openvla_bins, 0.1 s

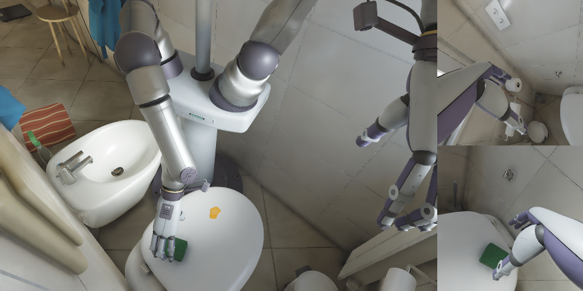R -133 278 774, -2 66 75, -26 73 -64, 106, tips 16 -12 136, 28 115 137, 5 116 138, -18 116 134. L 215 40 341, -6 63 78, 5 -78 63, 106, tips 17 12 136, 28 -115 137, 5 -116 138, -18 -116 134. Camera 1380, 6 -62 -78

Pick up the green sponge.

126 129 134 131 127 131 255 128 128 128 128 128 128 128 128 128 128 128 128 128 128 128 128 128 128 255 128 128 128 128 128 128 128 128 128 128 128 128
